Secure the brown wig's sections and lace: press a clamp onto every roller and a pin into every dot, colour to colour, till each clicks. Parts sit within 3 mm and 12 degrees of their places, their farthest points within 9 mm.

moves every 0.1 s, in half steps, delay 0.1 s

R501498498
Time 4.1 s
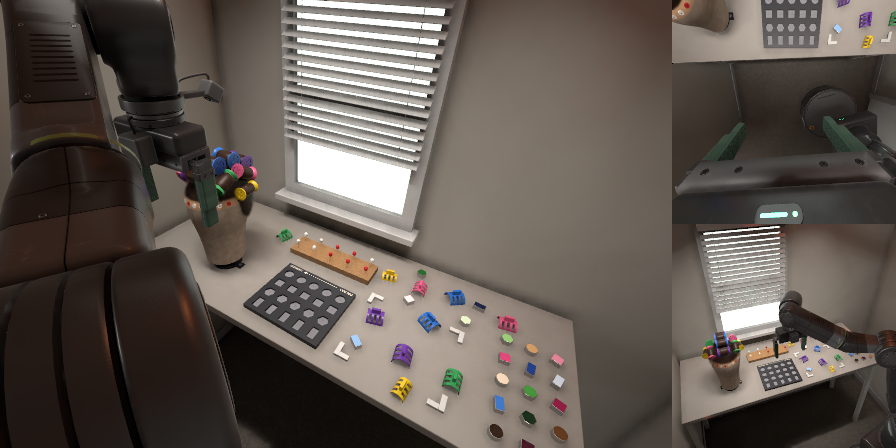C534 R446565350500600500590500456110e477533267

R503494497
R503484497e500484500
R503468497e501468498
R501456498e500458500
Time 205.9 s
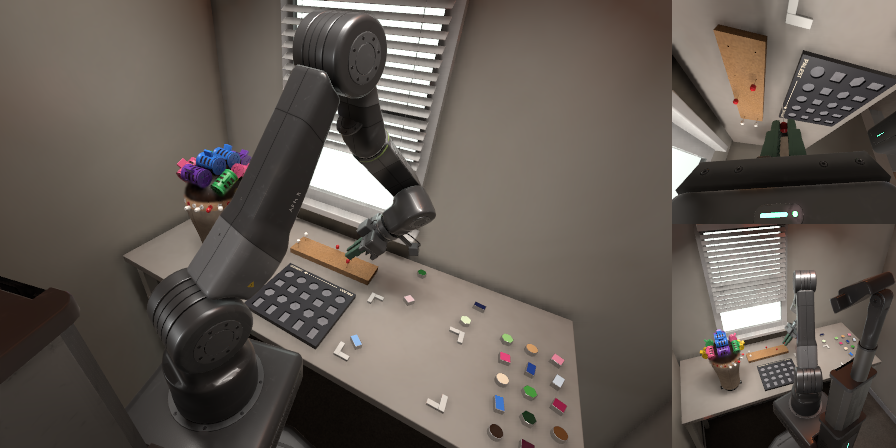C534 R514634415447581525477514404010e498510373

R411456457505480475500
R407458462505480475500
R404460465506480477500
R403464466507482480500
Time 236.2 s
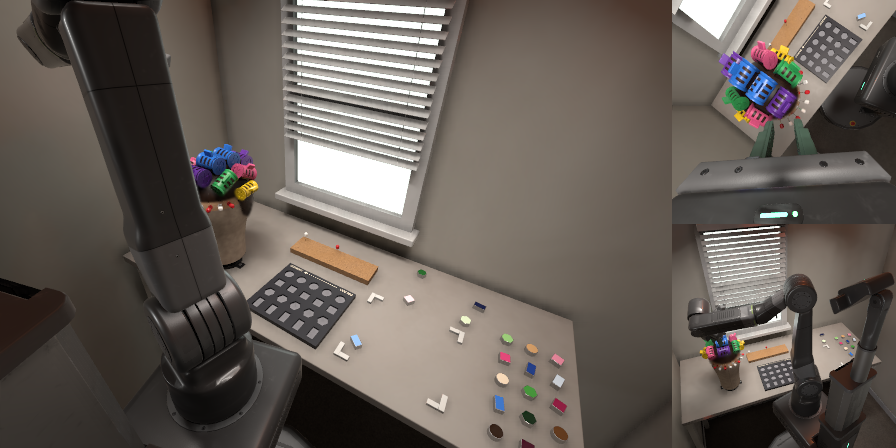C534 R412566424528594520519515403028e445492340

R599482497507522526500
R602502499508522525500
R600520502506522524500
R597532505506520524500
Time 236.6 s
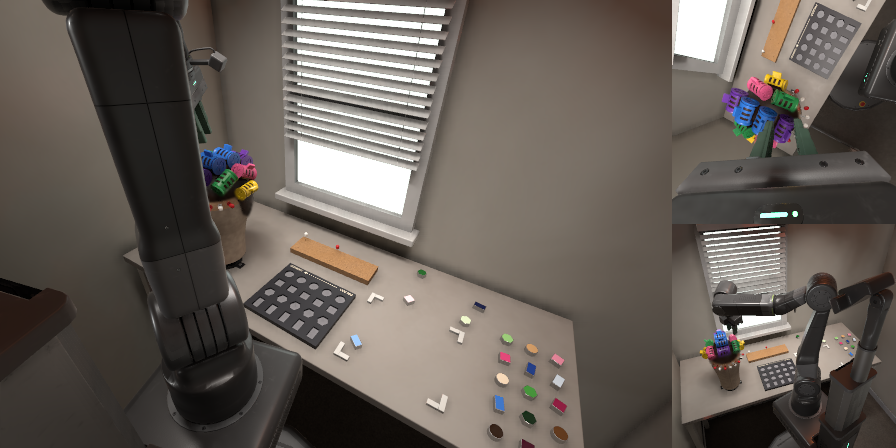C534 R433564423512597522500523403028e456491326

R593544510506520524500
R590550510508520522500
R588558513506518521500
R584562515506518521500
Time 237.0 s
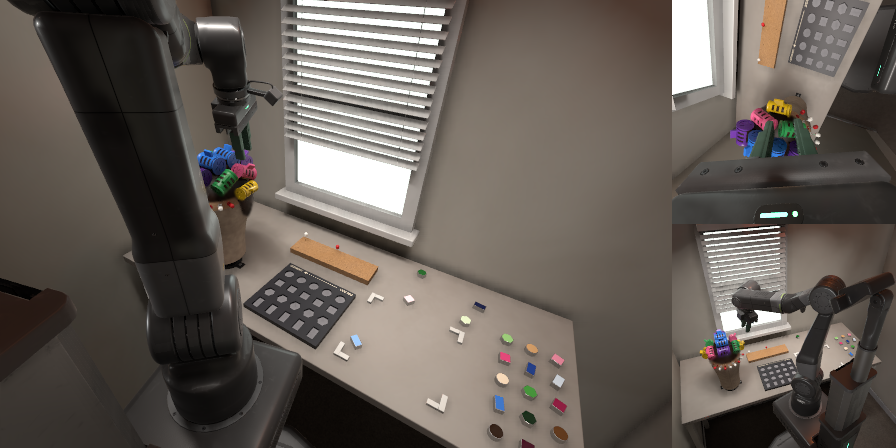C534 R453573425498596526481525405028e456492321

R581568518505518519500
R577570520505518519500
R573572522506518521500
R572572523506518521500
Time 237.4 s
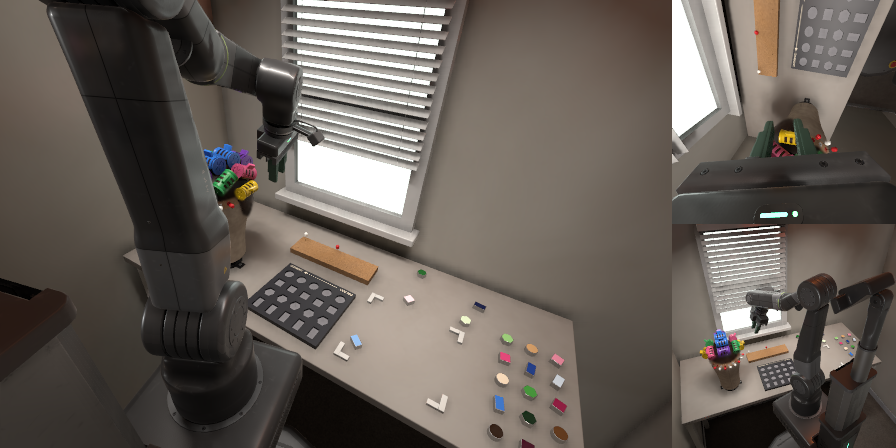C534 R470588429486594531464525410028e454491329

R570574525506518521500
R568576525506518521500
R565578525506518521500
R562580528506518521500
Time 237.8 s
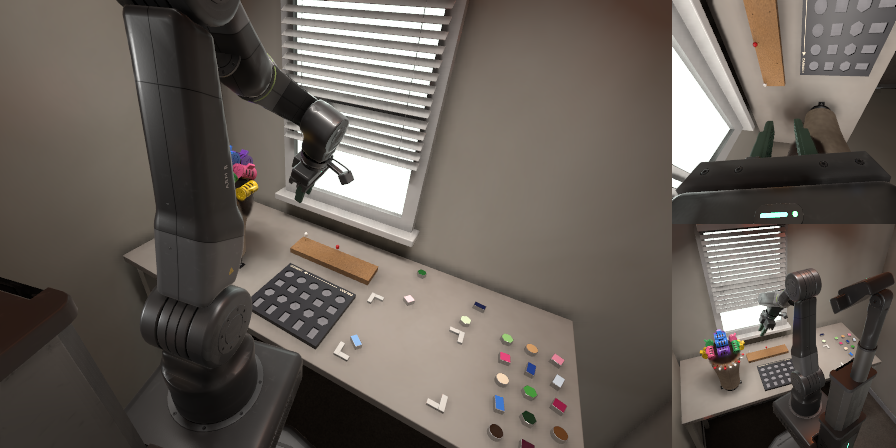C534 R485605434476589538449522417028e460493348

R560580531506520524500
R556580533508520525500
R553582534508522525500
R549582535507522526500
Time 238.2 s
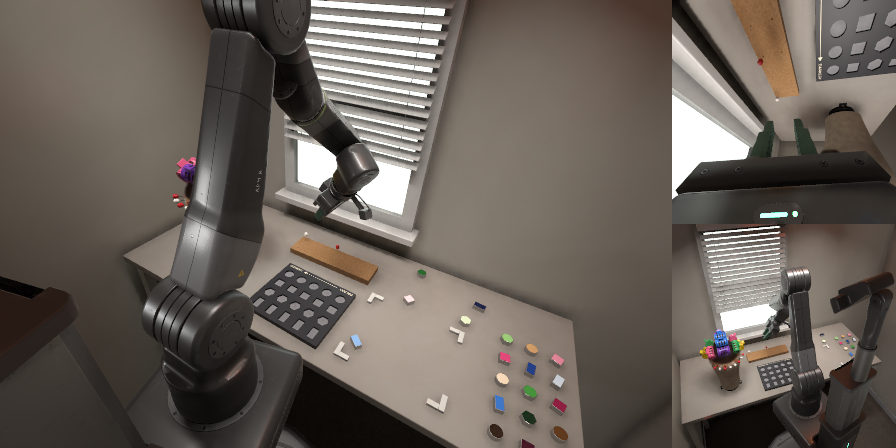C534 R498622441467582547434515426028e475500368

R543582536507522526500
R537582536508522525500
R527574530506518521500
R518564523506512515500
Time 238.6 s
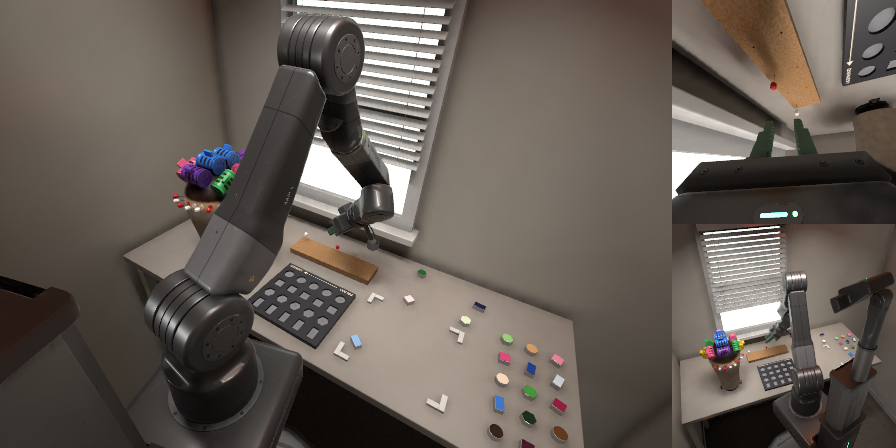C534 R508641449460572556421504439028e494514383

R508546515504508508500
R504530508502506504500
R500514503500504503500
hold
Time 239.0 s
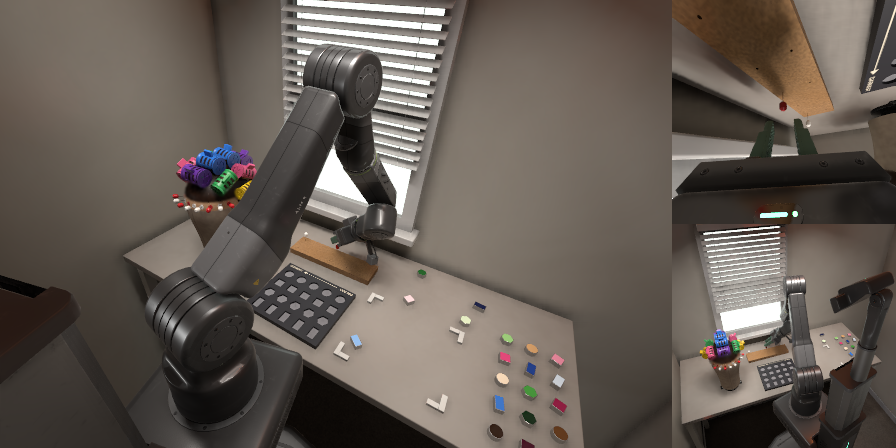C534 R510650452459569560418500443028e503524390

hold
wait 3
R494498498
hold
hold
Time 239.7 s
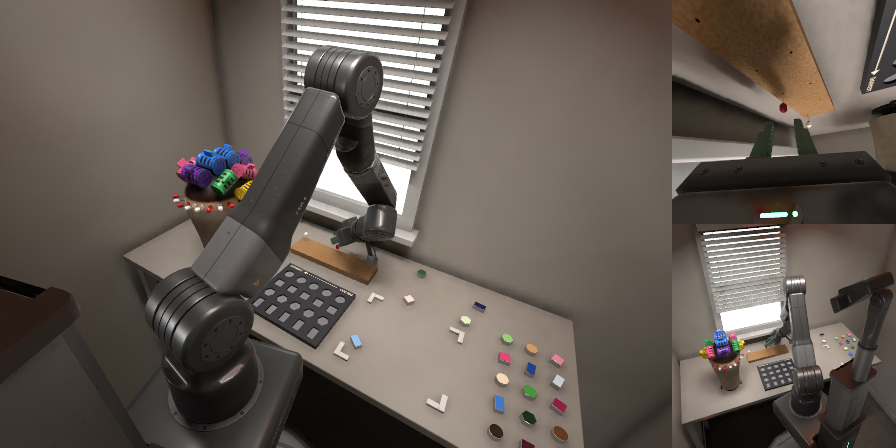C534 R509650452459568560417499444028e504524391

hold
R497514500503498500500
R496528499
R497534497
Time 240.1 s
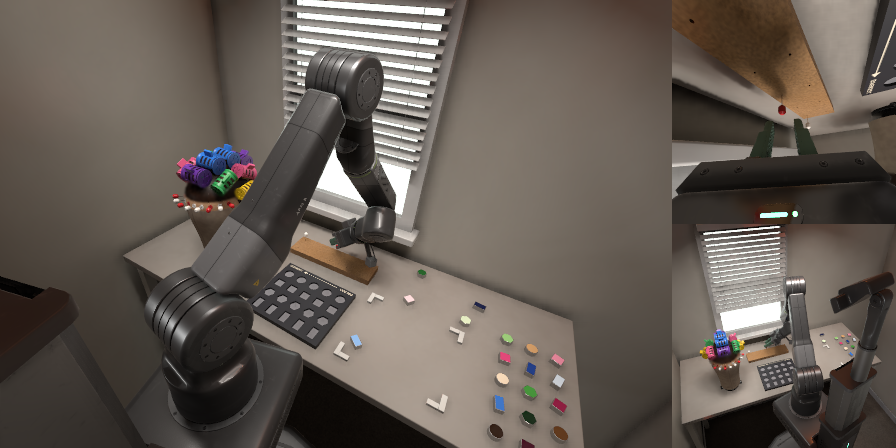C534 R509652452458568560418500443028e504525391

R498528499
R498516499
R498504499
hold
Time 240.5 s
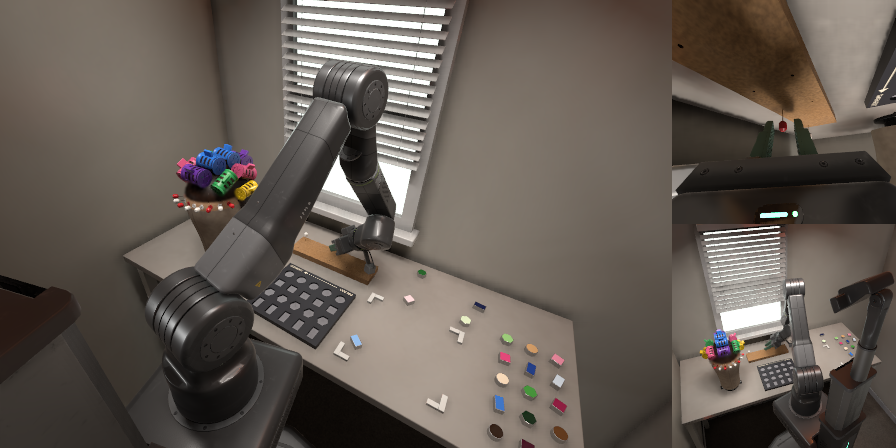C534 R509657452458568561418500443028e507530394

R498498499500500500472
hold
hold
hold
hold
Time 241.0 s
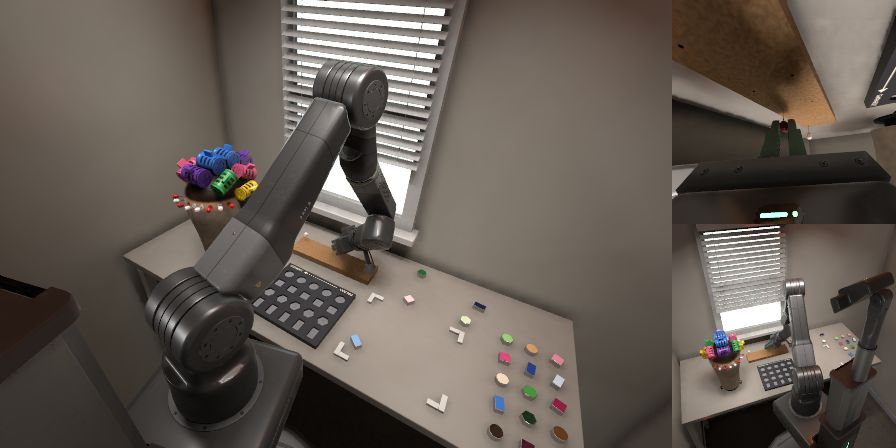C534 R509657452458568560418500443010e507530394

hold
R497496497
R497480497
R498460499
R496440499498498496500
R491426498496494492500
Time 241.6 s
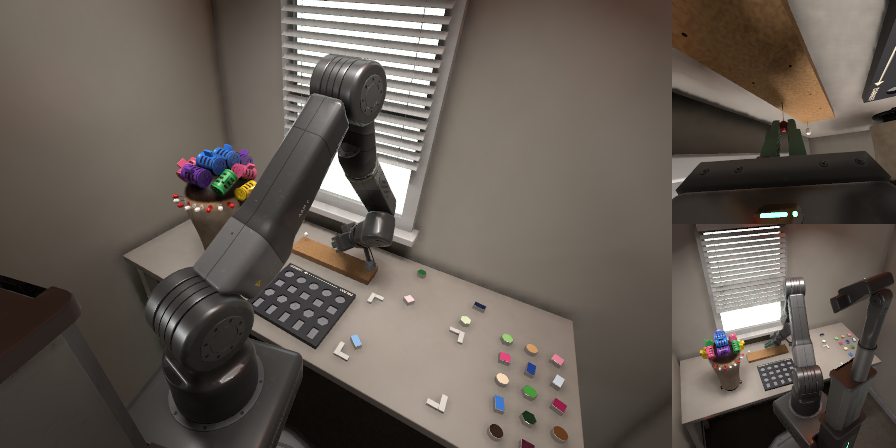C534 R509653452458568560418500443010e505526392

R483412496493490486500
R474402494491488482500
R465400489492486478500
R459402487491482477500
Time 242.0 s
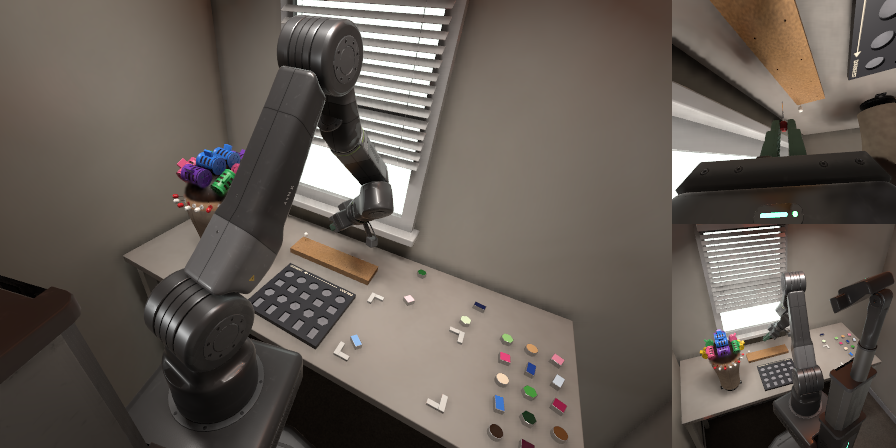C534 R506635451461574555422505438010e492513383

R453406484489482475500
R452408483491484477500
R446410481492484478500
R443412478491484480500
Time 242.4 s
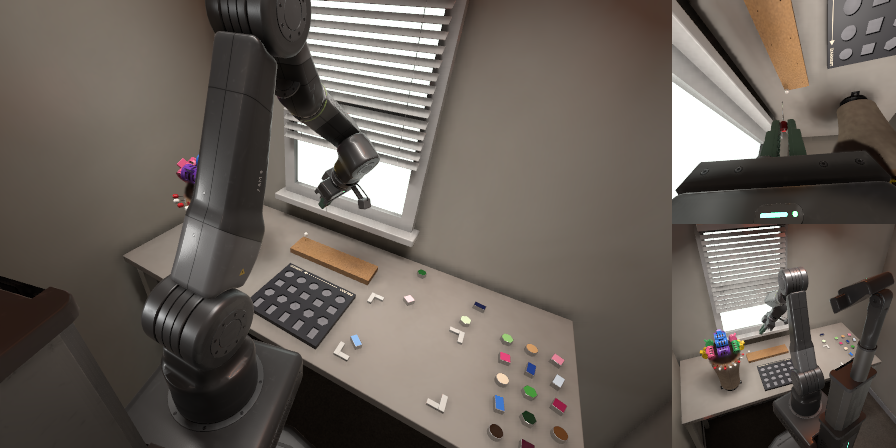C534 R496615449469584545432513428010e473500369

R437416479489486478500
R435418477491486480500
R431422476491484480500
R428426474490486481500
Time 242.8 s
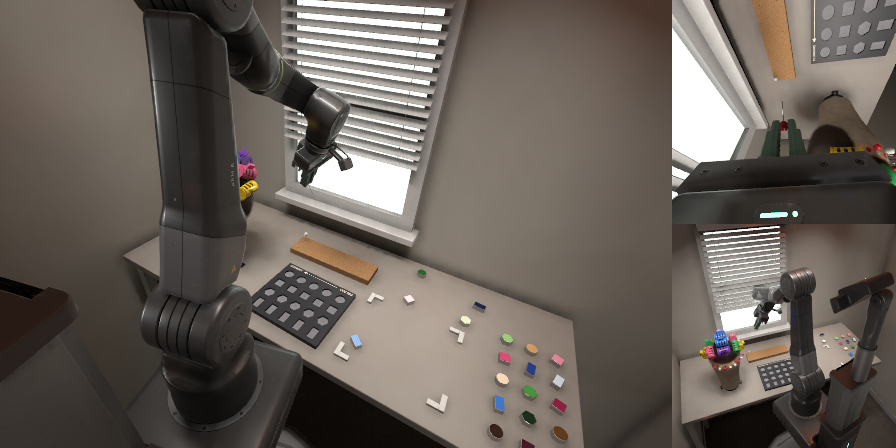C534 R483596444479591536443518420010e460494352

R425430474491486482500
R422432474493486481500
R420436475493486481500
R417440472491486482500
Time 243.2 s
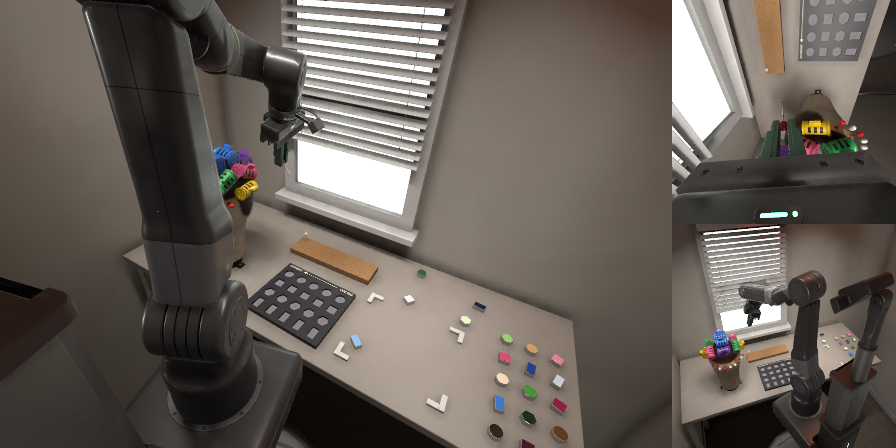C534 R467581439489595528455520413010e454492338

R414446472490484481500
R411452473491484480500
R407460474491486480500
R404466475490486481500
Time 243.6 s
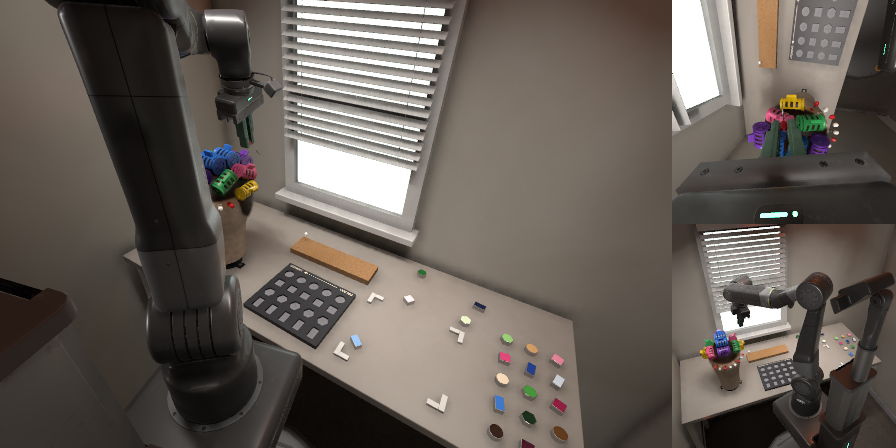C534 R448569433502598521468520408010e454491331

R401474478490484481500
R400484479491484480500
R400496482491484480500
R399508486489484478500
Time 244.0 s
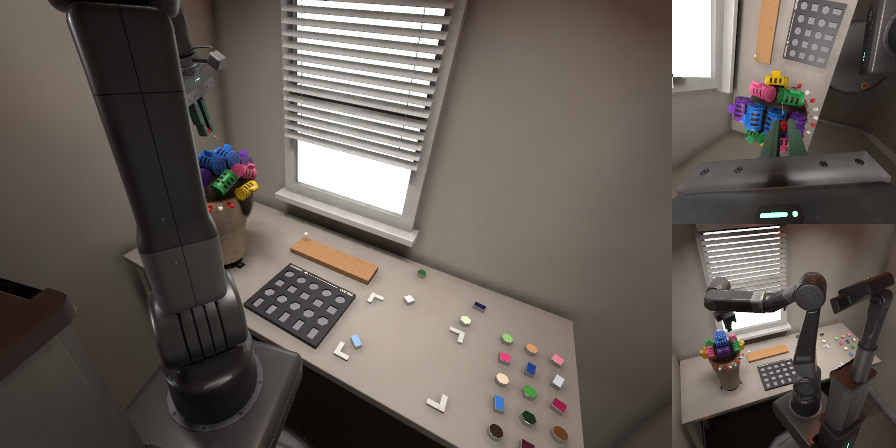C534 R427563428515598515481518403010e451491335

R401524491489484478500
R404538496489484478500
R417552503489484478500
R427566509491484480500
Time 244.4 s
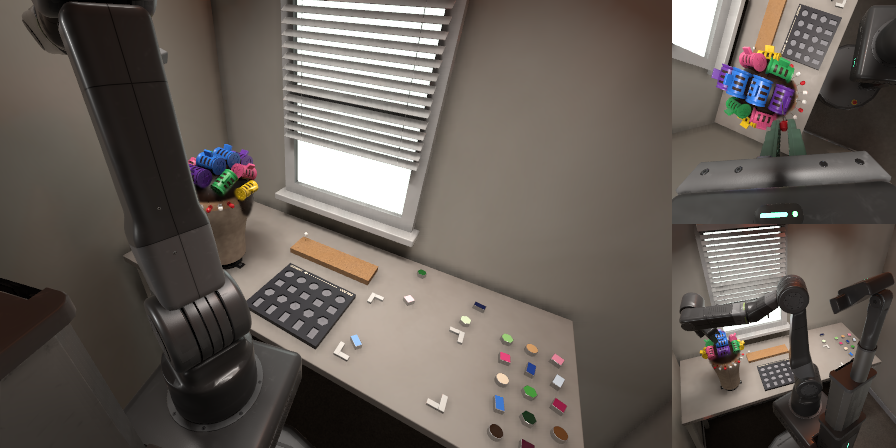C534 R405567427530595511496513401010e439493346

R442580517490486481500
R455588523491486482500
R474596528493488484500
R490596528494490485500
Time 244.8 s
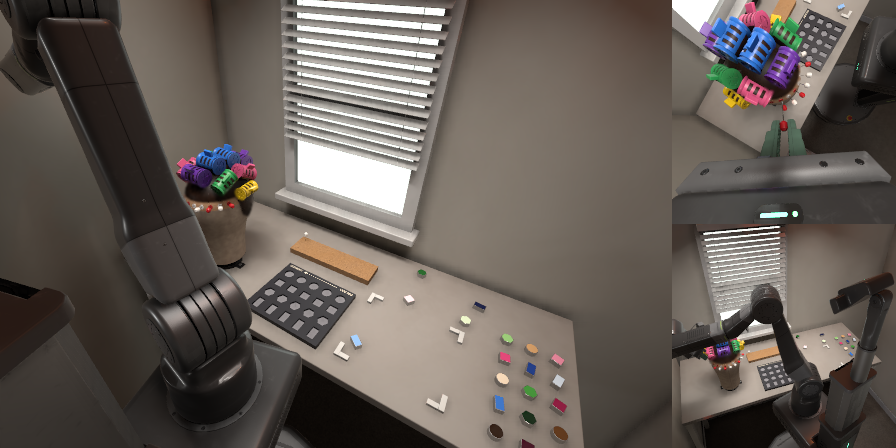C534 R392584430544590508508505400010e421500359

R507586526496492489500
R517570520497494495500
R520548514
R515528507500498500500
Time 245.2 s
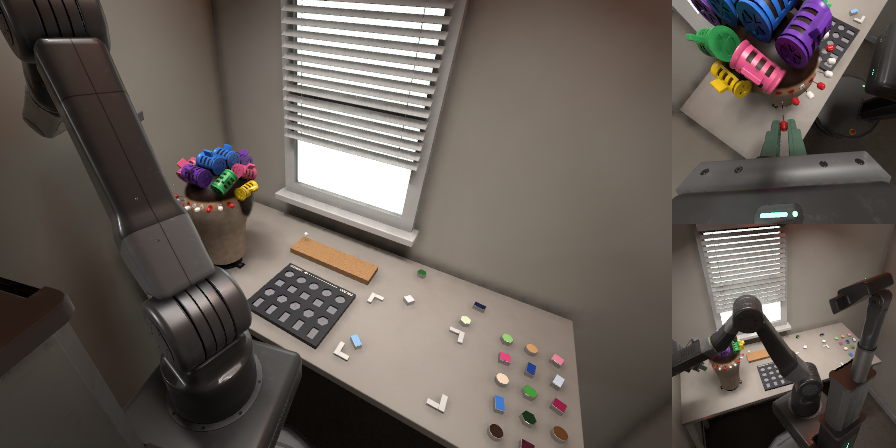C534 R392602436551586507515500401010e411507368

R509514502
hold
hold
hold
